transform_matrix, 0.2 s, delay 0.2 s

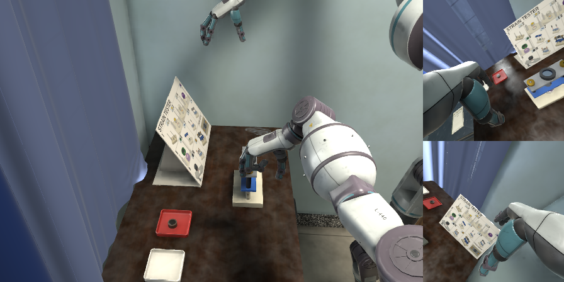R 529 -626 469, 0 0 -100, 100 0 0, 119, tips 21 -14 152, 30 130 154, 6 130 155. L 522 -82 254, 1 -1 -100, -97 25 -2, 57, tips 21 -5 153, 21 -111 155, 9 -54 93. Base. Camera 786 710 976, -12 -80 -59, -99 16 -2
right matrix: -0.001 1.000 0.003 0.529 1.000 0.001 -0.002 -0.626 -0.002 0.003 -1.000 0.469; gripper: 0.119; thumb: 0.021 -0.014 0.152; index: 0.030 0.130 0.154; middle: 0.006 0.130 0.155
left matrix: -0.248 -0.969 0.014 0.522 -0.969 0.248 -0.008 -0.082 0.004 -0.016 -1.000 0.254; gripper: 0.057; thumb: 0.021 -0.005 0.153; index: 0.021 -0.111 0.155; middle: 0.009 -0.054 0.093
base: 0.000 0.000 0.000

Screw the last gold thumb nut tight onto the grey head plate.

done
